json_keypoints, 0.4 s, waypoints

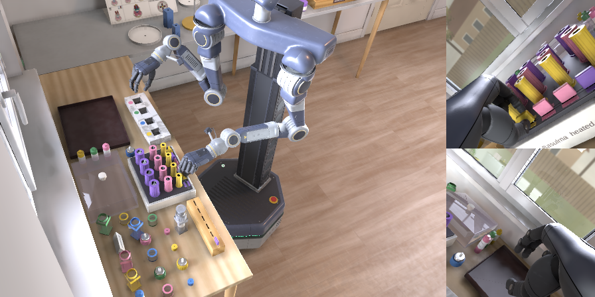R 346 -350 237, 43 -3 -90, 90 -9 43, 42, tips 15 18 124, 24 75 126, 6 75 125, -10 40 66, -22 39 60. L 468 12 78, 54 -10 -83, -78 32 -55, 2, tips 14 -36 123, 16 -61 125, 6 -45 62, -10 -43 56, -22 -42 51. Base. Camera 1263 762 1442, -55 -39 -74, -64 77 7
{"right": {"points": [294.7, -345.7, 345.0, 318.7, -347.0, 223.5, 374.1, -352.7, 250.2], "thumb": [15.1, 18.4, 124.1], "index": [24.0, 74.9, 125.5], "middle": [5.8, 75.3, 125.2], "ring": [-9.9, 40.3, 65.9], "little": [-21.6, 39.0, 59.9]}, "left": {"points": [402.4, 24.7, 177.6, 458.9, 16.0, 71.5, 476.3, 8.9, 83.7], "thumb": [14.4, -35.6, 123.1], "index": [16.3, -60.9, 124.9], "middle": [6.4, -45.2, 62.3], "ring": [-9.7, -42.5, 55.9], "little": [-22.0, -41.5, 51.0]}, "base": [0.0, 0.0, 0.000]}

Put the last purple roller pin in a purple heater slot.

{"right": {"points": [294.4, -345.6, 345.2, 318.6, -346.9, 223.7, 373.9, -352.6, 250.4], "thumb": [15.2, 18.1, 124.2], "index": [23.9, 74.7, 125.6], "middle": [5.7, 75.4, 125.2], "ring": [-9.9, 40.3, 66.1], "little": [-21.3, 39.0, 59.9]}, "left": {"points": [408.4, 22.5, 222.8, 455.9, 17.9, 111.9, 477.0, 9.2, 124.4], "thumb": [14.3, -32.8, 124.4], "index": [16.3, -61.9, 125.9], "middle": [6.3, -45.2, 64.3], "ring": [-9.7, -40.6, 58.9], "little": [-21.5, -41.2, 51.3]}, "base": [0.0, 0.1, 0.000]}
